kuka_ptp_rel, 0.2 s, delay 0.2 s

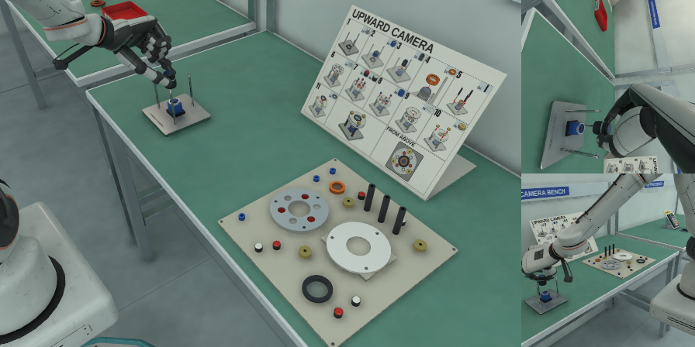R joints -49 21 113 -100 39 56, 590 363 121, 49 -43 -76, 70 71 5, 14, tips 22 41 176, 22 89 178, 9 64 89, -14 61 79, -31 60 72. Torso joints 503. Camera 101 -565 720, 48 56 -68, 76 -65 0

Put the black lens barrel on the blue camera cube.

PTP_REL {A1 0.00, A2 1.23, A3 0.21, A4 -2.24, A5 0.17, A6 2.58}
GRIP(0.0)
